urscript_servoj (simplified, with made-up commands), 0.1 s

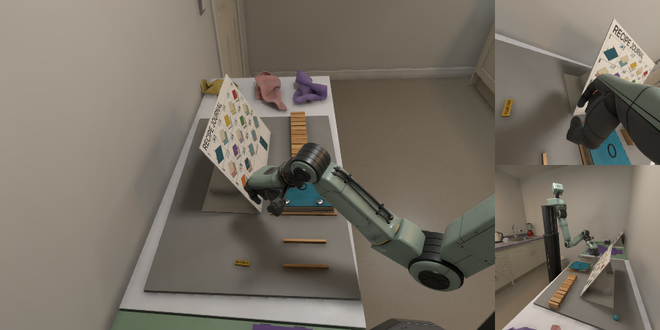R joints 23 12 114 -8 -89 11, 583 -229 104, 2 -2 -100, 80 -60 2, 13, tips 23 34 129, 23 79 131, 8 52 90, -13 48 79. Torso joints 685. Base. Camera 499 372 817, 15 -73 -67, -99 -12 -8
servoj([0.4062, 0.2180, 1.9843, -0.1482, -1.5462, 0.1878])
rq_move(226)
set_thumb([0.023, 0.034, 0.129])
set_index([0.023, 0.079, 0.131])
set_middle([0.008, 0.052, 0.090])
set_ring([-0.013, 0.048, 0.079])
set_torso([0.685])
set_base([0.000, 0.000, 0.0000])

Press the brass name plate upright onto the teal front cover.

servoj([0.3094, 0.2145, 1.9590, -0.2939, -1.5621, 0.3889])
set_thumb([0.023, 0.033, 0.129])
set_index([0.023, 0.079, 0.130])
set_middle([0.007, 0.053, 0.089])
set_ring([-0.013, 0.049, 0.079])
set_base([0.000, 0.000, 0.0001])
